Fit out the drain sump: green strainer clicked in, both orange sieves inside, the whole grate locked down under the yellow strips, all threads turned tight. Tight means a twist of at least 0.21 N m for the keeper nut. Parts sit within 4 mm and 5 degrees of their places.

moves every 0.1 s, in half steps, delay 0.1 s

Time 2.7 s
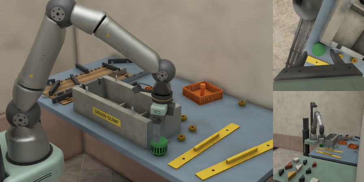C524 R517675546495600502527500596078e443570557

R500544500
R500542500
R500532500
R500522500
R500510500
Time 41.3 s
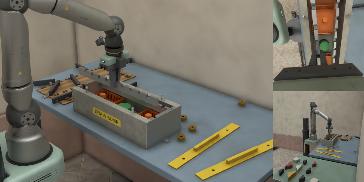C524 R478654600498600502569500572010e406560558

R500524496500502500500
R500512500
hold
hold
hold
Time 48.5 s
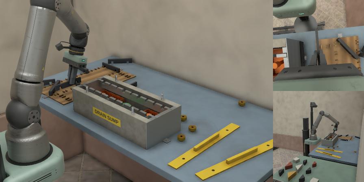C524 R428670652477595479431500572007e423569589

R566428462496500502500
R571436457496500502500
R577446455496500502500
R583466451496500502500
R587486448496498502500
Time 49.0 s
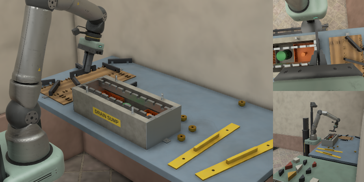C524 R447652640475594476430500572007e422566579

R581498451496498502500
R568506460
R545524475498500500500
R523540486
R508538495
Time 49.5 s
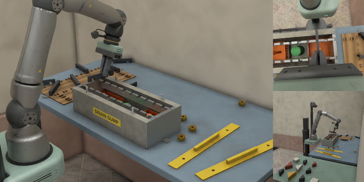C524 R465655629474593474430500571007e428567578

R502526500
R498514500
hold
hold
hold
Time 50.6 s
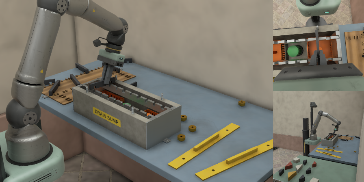C524 R465662630473593474430500571007e431568581

R502514502504500496500
R500516500506500494500
R500522500506500494500
R500526498506500496500
R500518500
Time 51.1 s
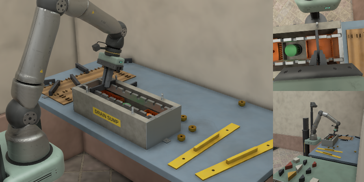C524 R466667630477595477430500571008e431568580

hold
R498500500
hold
R500500500500500500514
R500500500
hold
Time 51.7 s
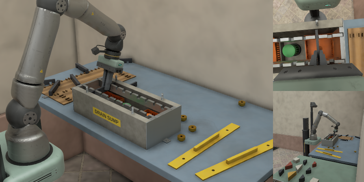C524 R466669630478595478429500571016e431568580

hold
R500498500
R500486500
R500472500
R498466502
R492466506500498500512
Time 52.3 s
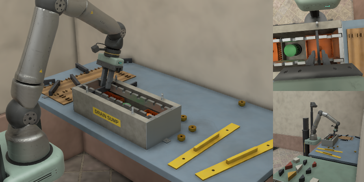C524 R466666630478595478429500571021e429568579

R471478522502492498500
R450494539506484496500
R433502554508478494500
R424500563509476491500
R420500567510476493500
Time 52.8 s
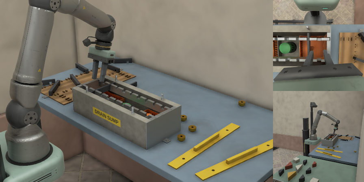C524 R456661638483596480422500563033e424566579

R418500567510476493500
R418502569510474493500
R418500569512474495500
R420500567512476495500
R418500567512476495500
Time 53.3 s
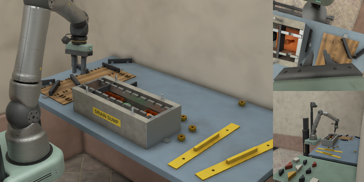C524 R433661657494599486409500542033e419566584

R416502569512474497500
R418508567512474497500
R422526563512476497500e501518544
R432546558512480499500
R451564541508484499500
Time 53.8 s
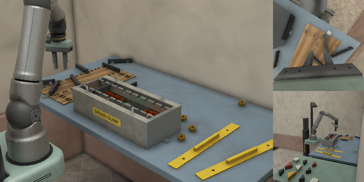C524 R411664675500600496402501520033e417570595

R469570524504490500500
R487554511
R496530502
R500510500502500500500
hold
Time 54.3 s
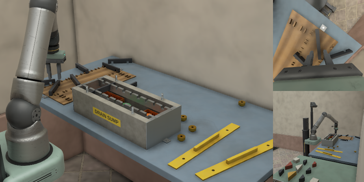C524 R403678682500600499401500512033e418575604

hold
R500500500
R500502500
R498508498
R496516498
R498532500
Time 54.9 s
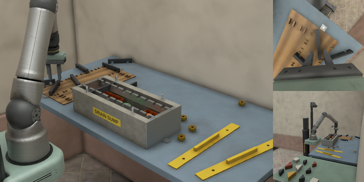C524 R403679682500600500401500512033e418575605

R500544500
R500540500
R500528498
R500516500
hold
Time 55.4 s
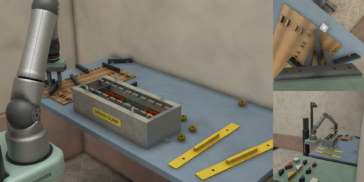C524 R403689681500600500401500512033e419578609

hold
R500500500500500502466
hold
hold
hold
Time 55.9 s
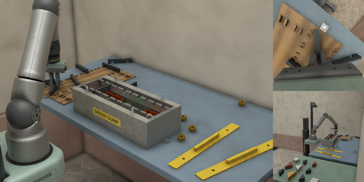C524 R403689682499600500401499512013e419579609

R500498500
R500486500
R502470498500502500500
R511440491500504500500
R525414480500508500500
R540406467498514500500
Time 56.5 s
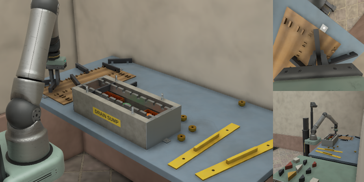C524 R404683681499600500401499513014e418576605

R551414459496518500500
R561426452496520500500
R567434448498524500500
R574452441498526500500
R582470437496528500500
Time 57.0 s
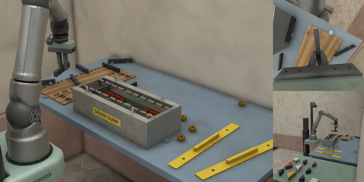C524 R418661669499600499405499530014e416567587

R584486435496528500500
R584494433496528500500
R584498433496528500500
R584500435496530502500
R582498437496528502500
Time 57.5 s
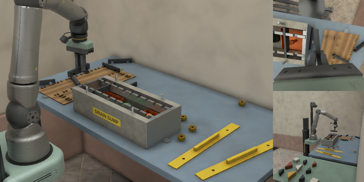C524 R441657651498600496416500555014e414563574

R574500441496526502500
R553508457498518500500
R532514474498510500500
R513516489500506500500
R504516498500502500500
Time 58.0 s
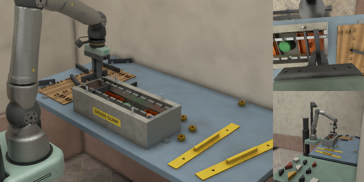C524 R458659637495600495429500570014e416563571

R500510500
hold
hold
hold
R498502502
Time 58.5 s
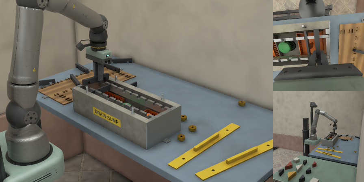C524 R458661637495600495430500571014e417563572

R498506502
R500508502
R500508500
R502508502500500498500
R504510504502500498500
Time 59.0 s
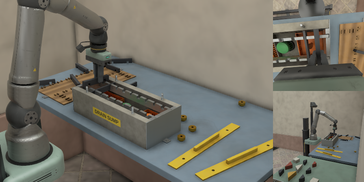C524 R458663637495600495429500571014e418563573

R502512502504500498500
R500516500506500496500
R500522498506500494500
R498524498504500494500
R498516500502500498500
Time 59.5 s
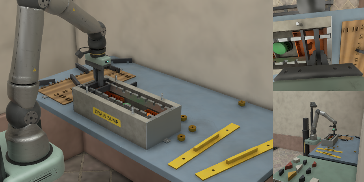C524 R459668638500600499430500571014e417563572

hold
hold
R500502500500500500514
hold
hold
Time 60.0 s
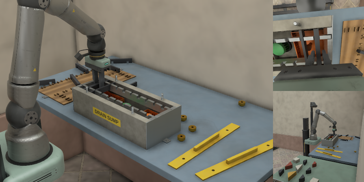C524 R458670638500600500429500571028e418563573

hold
R500492500
R500478500
R498466500
R496464502
R483472513500504500506
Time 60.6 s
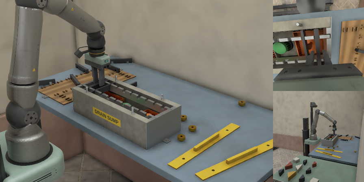C524 R458666638500600500429500571028e416563571

R462486530500510500500
R441498548500516500500
R428502561500520500500
R418500567500520500500
R416500565500520500500
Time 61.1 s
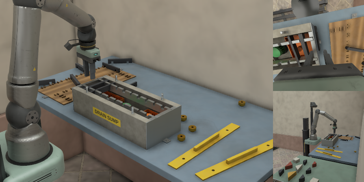C524 R446662648500600500438500578034e414563573

R416500567500522500500
R418500567502522500500
R418500567502520500500
R418500565500520502500
R418502565500522502500
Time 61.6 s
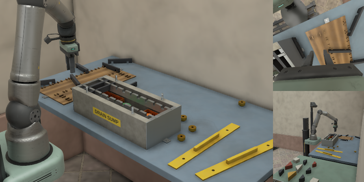C524 R423662666501600500454500589034e414566584

R416500567500522500500
R416500567500522500500
R418506567502520500500e490530561
R422520563502520500500
R430540559502518500500
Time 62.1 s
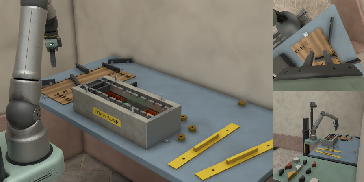C524 R401662685501600500473501596034e412572601

R443560546500514500500
R462574530500510502500
R481564517502506502500
R492540506
R498518500
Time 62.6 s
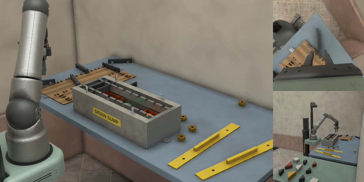C524 R387678696500600500485500599034e408582616

hold
hold
R502500500
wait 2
R498506498
R498516498500498500500
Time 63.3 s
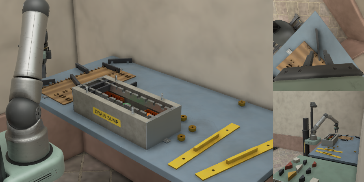C524 R387680696500600500485500599034e408583617

R498530498
R500540498
R500536498
R498526500
R498514500
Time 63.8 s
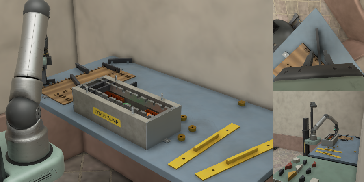C524 R387688695500600500485500599034e408585619

hold
hold
R500500500500500500466
hold
hold
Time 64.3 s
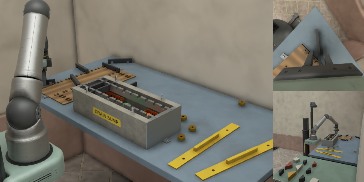C524 R387690695500600500485500599016e407585620

hold
R500498500
R500488502
R502470500
R506440496
R513414489500498500500
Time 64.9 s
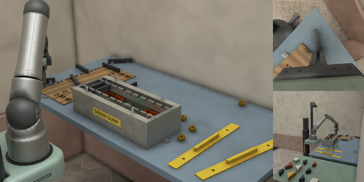C524 R387687695500600500485500599007e407584619

R529406476500494500500
R544414463498490502500
R555422454498488502500
R561428450498488502500
R565442444498486502500
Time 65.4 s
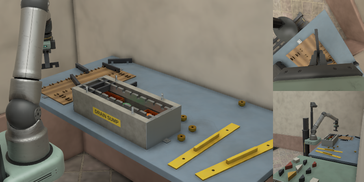C524 R396664688499600500478500598007e411574604

R572460439498484504500
R578478435498484504500
R582492433498484502500
R582498431498484502500
R582498431498484502500
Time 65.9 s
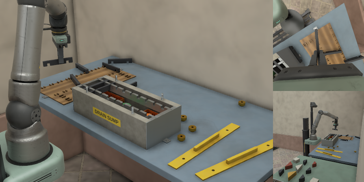C524 R416655670496600499464500593007e413566586

R582498433498482502500
R580500433498482502500
R580500433498484502500
R582498431496484502500
R582500431496482504500
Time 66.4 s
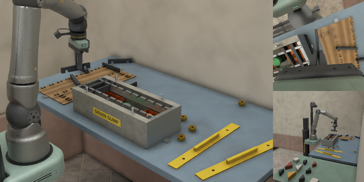C524 R439655651494600497449500586007e413563574

R582500433498482502500
R582498431498484502500
R580498431496484502500
R578500435496484502500
R570502441498484502500
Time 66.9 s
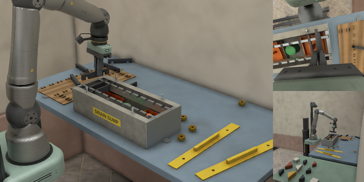C524 R461654632492599494436500577007e415562569

R551514459498490500500
R529526476498494500500
R511528489
R504522496
R500512500
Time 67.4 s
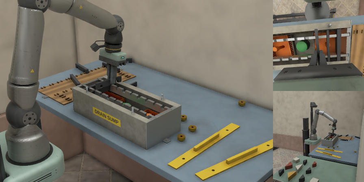C524 R473659622491599491429500571007e419563570

hold
hold
R500504502
R500508502
R500510500
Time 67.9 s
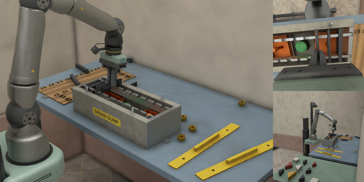C524 R473662622492599492430500571007e420563570

R500510500
R502510502502500500500
R504510504502500498500
R502512502504500496500
R500516502506500496500
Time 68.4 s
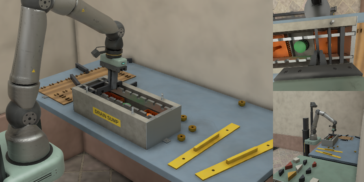C524 R473665623493599493430500571007e421564571

R500522500506500494500
R500526498504500496500
R498516500502500498500
R500504500
hold
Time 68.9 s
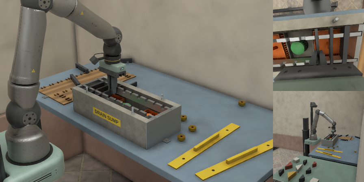C524 R473670623496600496430500571007e421563571

hold
R500502500502500500514
hold
hold
hold
R500492500
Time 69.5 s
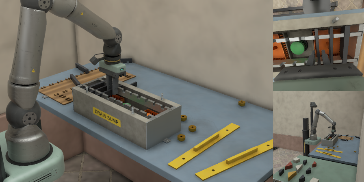C524 R473670623496600497430500571021e421563571

R500476500
R498466502500502500500
R496464504500504500500
R485472521500516500512
R467486548500536498500
